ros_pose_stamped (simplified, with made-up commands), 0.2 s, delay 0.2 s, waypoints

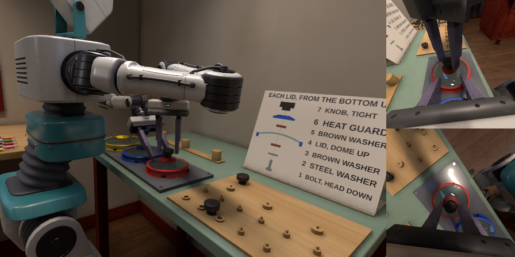R 295 -217 76, 1 -1 -100, -67 74 -1, 48. L 299 -169 46, -5 -77 -63, -100 6 1, 60. Base. Camera -190 -850 308, 67 71 -19, 73 -68 4
right_pose: {position: {x: 0.2954, y: -0.2170, z: 0.0762}, orientation: {x: -0.359, y: 0.933, z: -0.004, w: 0.002}}
right_gripper: {position: 0.0478}
left_pose: {position: {x: 0.2988, y: -0.1686, z: 0.0464}, orientation: {x: 0.619, y: -0.658, z: 0.291, w: 0.314}}
left_gripper: {position: 0.0597}
base: {forward: 0.0000, left: 0.0000, turn_left: 0.000}

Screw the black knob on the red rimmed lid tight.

right_pose: {position: {x: 0.2954, y: -0.2169, z: 0.0757}, orientation: {x: -0.519, y: 0.855, z: -0.003, w: 0.003}}
right_gripper: {position: 0.0308}
left_pose: {position: {x: 0.2988, y: -0.1684, z: 0.0407}, orientation: {x: 0.620, y: -0.663, z: 0.289, w: 0.303}}
left_gripper: {position: 0.0598}
base: {forward: -0.0001, left: 0.0000, turn_left: 0.000}
